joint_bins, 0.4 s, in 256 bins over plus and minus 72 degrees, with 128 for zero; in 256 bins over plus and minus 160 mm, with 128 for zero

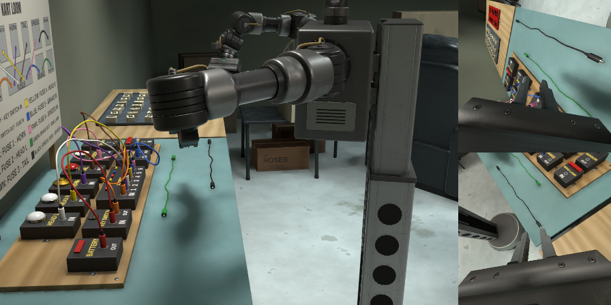R joints 110 75 -104 105 -65 37 47, 462 -389 179, 8 64 -76, 99 -13 0, 23. L joints 88 56 -98 138 -31 -18 6, 441 120 139, 34 -72 -61, -29 53 -79, 23. Torso joints 708. Base. Camera 10 1455 536, 21 -93 -30, -98 -22 -1

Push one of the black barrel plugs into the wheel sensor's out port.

132 128 123 128 130 128 128 52 131 97 127 114 125 128 179 52 129 128 128 128
